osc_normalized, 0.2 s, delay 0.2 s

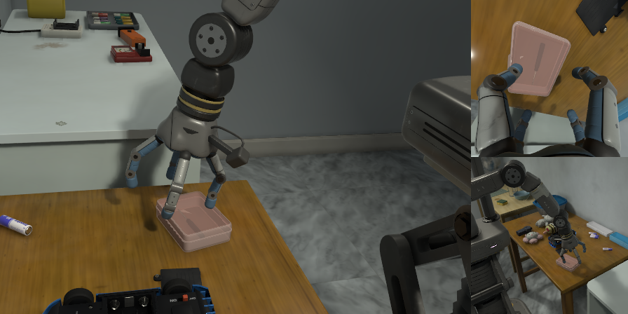R 226 442 54, 6 25 -97, 21 95 25, 99, tips 0 -60 123, 52 0 124, 0 53 123, -53 0 123. Camera -399 555 420, 85 -28 -44, -27 -96 8

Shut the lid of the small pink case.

[0.013, 0.019, 0.067, 0.004, -0.006, 0.001, -0.50, 0.000, 0.026, 0.000, 0.000, 0.000, 0.000, 0.000, 0.000, 0.000, 0.000, 0.000, 0.000]
